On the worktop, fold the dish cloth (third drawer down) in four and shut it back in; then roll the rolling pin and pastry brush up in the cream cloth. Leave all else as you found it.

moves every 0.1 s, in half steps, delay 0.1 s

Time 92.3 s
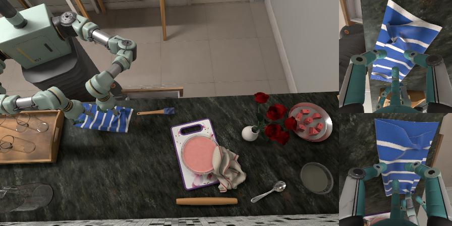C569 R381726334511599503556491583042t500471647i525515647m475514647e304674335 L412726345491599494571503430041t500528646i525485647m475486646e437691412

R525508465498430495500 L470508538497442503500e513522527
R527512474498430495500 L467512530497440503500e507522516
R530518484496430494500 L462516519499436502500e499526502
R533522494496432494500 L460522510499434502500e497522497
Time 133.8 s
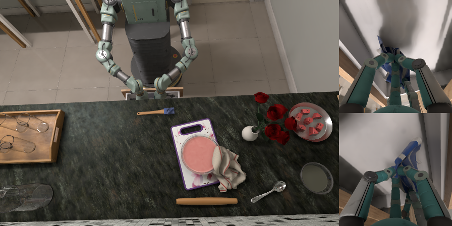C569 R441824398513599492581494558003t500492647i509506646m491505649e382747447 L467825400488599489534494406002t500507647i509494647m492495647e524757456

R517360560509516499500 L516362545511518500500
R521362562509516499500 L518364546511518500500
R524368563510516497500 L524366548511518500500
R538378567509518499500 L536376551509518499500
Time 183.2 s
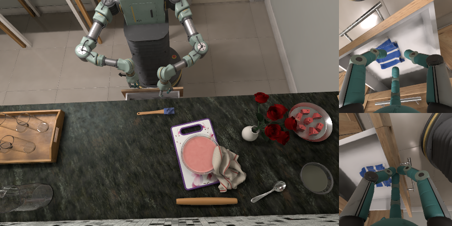C569 R420817431503600491572504569002t500493647i510506647m493505647e351741451 L476810412491600496600509504042t500529646i525485647m475485646e538748456

R470568565491530486500i495497500 L525464540503526493500
R479588541487522484500t500506497i495497497m507495496 L526462538501526492500
R487600510481512484500t500505497m506496496 L525462540501526492500
R493598484478506485500i496498497 L526462538502524494500
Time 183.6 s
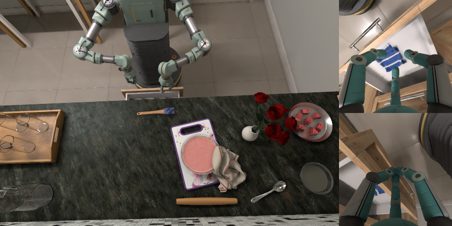C569 R415826443508599486584501554000t500493648i507504648m494504649e343750459 L480805418494600498599505490042t500529646i525485647m475485646e543743457

R497580458477502487500t500506497i495497497m507496496e491554533 L526462538502522494500
R499558437479500487500m507495496 L528460539502520494500t500497500i497502500m503502500
R500534418482500491500 L530456538502518494500t500495499i493504498m507504498
R502516404481500493500t500505497m507496496 L531452536502514494500t500498500i498501500m502501500
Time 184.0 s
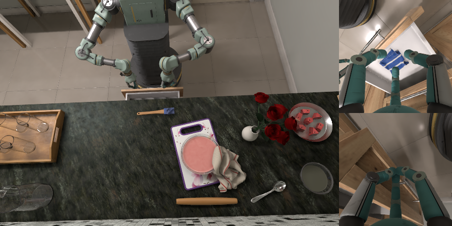C569 R414840438515596475585500552000t500494647i507504647m494504648e340760465 L484799424497600499597502478041t500528646i525486647m475486646e547738458

R503506394480500496500 L534448535t500495498i493504497m507504497
R503500379477500497500m506496496e529504481 L534446533t500488496i486508494m514508494
R504498377479500498500e533500477 L537444532501500498500t500499500i498501500m502501500
R502496376479502498500t500513492i484490489m517489488e536500475 L538442530501498498500t500505502i506497503m494496503
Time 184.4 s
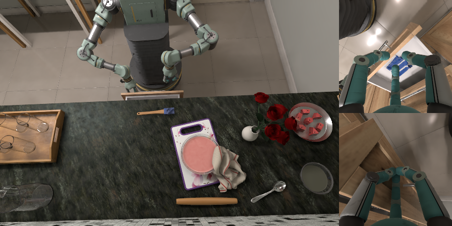C569 R415843423518592466586503552000t500494647i507505647m494505648e343762465 L489792430500600499596500472023t500521644i516491644m484491644e552732461

R502496376479502498500t500522486i474484479m527483478e539504477 L539440531500494500500
R502496376479502498500t500526482i469482473m531480471e544508476 L539438531500494500500i506497502
R502494376477502499500e548510476 L539436531500492500500t500501501
R505494375477502499500e555512476 L539436531502492501500i501499500
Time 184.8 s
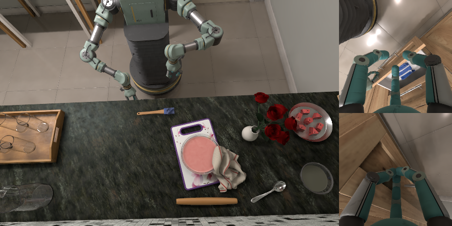C569 R415843404518588456586507550000t500496646i507504646m496505647e348763461 L495783434500600499596500474034t500526646i521488646m479487646e558727465

R505494375477502499500e559512476 L540436529500492500500
R504492377477502497500e563514476 L539438531502492501500
R503494385479502498500e565512478 L539438531500492500500
R503494396481502499500 L539438531
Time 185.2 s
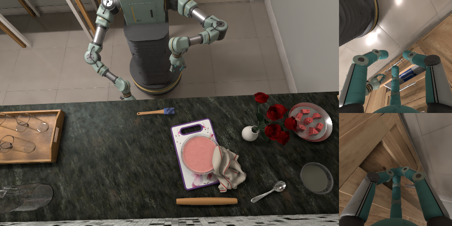C569 R415843384518582446587513549000t500496646i506504646m496505647e356765458 L501774438500600499598500478035t500526647i522487647m478487646e564721470

R502494415 L538438528500494500500
R502496430489502500500 L536442527501494498500
R500496446t500521485i473484477m528481475 L533448526501492498500
R501496455496500500500t500515490i480488485m521486483 L527452524
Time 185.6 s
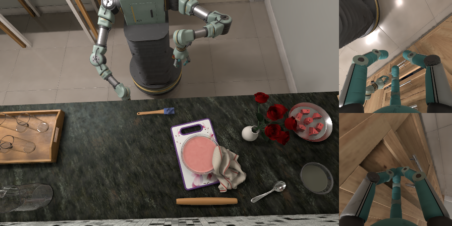C569 R416843369518578440587516547000t500496646i506504646m496505647e365766454 L507764443500600500598500481035t500526647i522487646m478487646e569716475

R501496464t500509495i487493492m513490491 L522460520500494500500
R501496470t500502499i496498498m505496497 L517468516
R500496478t500501498i497499498m504496497 L513476511
R500498489t500502498m504497497 L510484508
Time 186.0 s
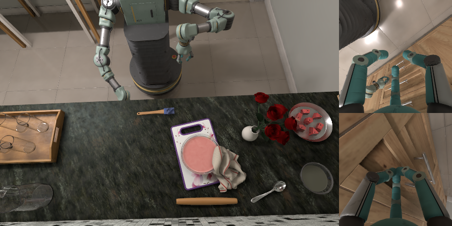C569 R416842362518577438587517547000t500495646i507504647m495505647e372766452 L511758446500600500599500485035t500526647i522487646m478487646e572712479

R500498496 L504490506
hold
hold
hold
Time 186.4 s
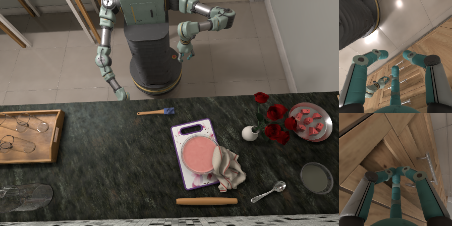C569 R416842360518577438587517547000t500494646i508505647m495506647e374766452 L512756447500600500599500485035t500526647i522487646m478487646e572711480

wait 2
R499496513502500501500t500500499i498500498m502498498
R500492526505502504500t500491501i505504500m494503500
R499486551509502510500t500481500i513508500m485508500
R498480577513504516500t500480500i515510501m483510500e453472499
